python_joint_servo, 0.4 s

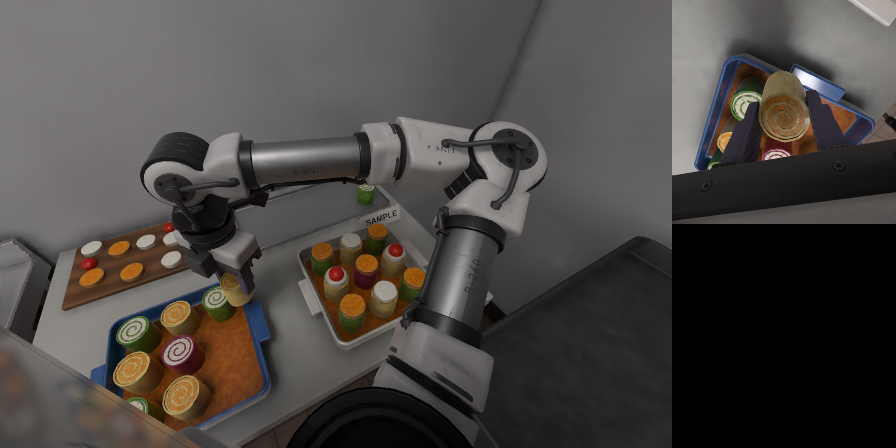R joints 13 109 -72 131 -64 90 -56, 414 283 120, 0 0 -100, -4 -100 0, 41. Torso joints 596. Base. Head 22 45. Camera 245 30 510, 66 26 -71, 37 -93 0
arm.servo_j([0.221, 1.907, -1.252, 2.286, -1.113, 1.574, -0.981])
arm.gripper.move(0.041)
torso.move(0.596)
base.move(0.000, 0.000, 0.000)
head.move(0.384, 0.786)

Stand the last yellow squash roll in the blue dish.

arm.servo_j([0.109, 1.906, -1.228, 2.380, -1.094, 1.541, -0.778])
arm.gripper.move(0.039)
torso.move(0.597)
